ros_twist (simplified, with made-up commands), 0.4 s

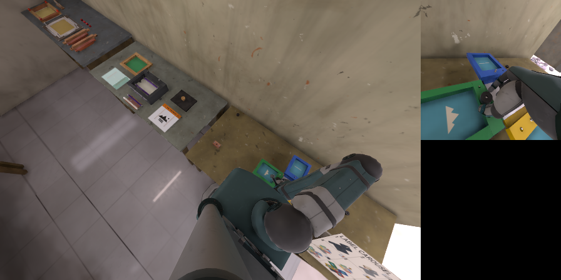R 352 -71 942, 28 26 -93, 69 -72 0, 23, tips 15 20 124, 15 73 125, 7 43 72. Base. Camera -18 210 1912, 27 24 -93, 66 -75 0

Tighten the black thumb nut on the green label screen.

twist: {linear: {x: 0.002, y: 0.003, z: -0.001}, angular: {x: -0.07, y: 0.08, z: 0.13}}
gripper: {position: 0.022}
thumb: {thumb_x: 0.000, thumb_y: 0.000, thumb_z: 0.000}
index: {index_x: -0.002, index_y: -0.004, index_z: 0.000}
middle: {middle_x: 0.000, middle_y: 0.000, middle_z: 0.000}
cmd_vel: {linear: {x: 0.000, y: 0.000}, angular: {z: 0.000}}
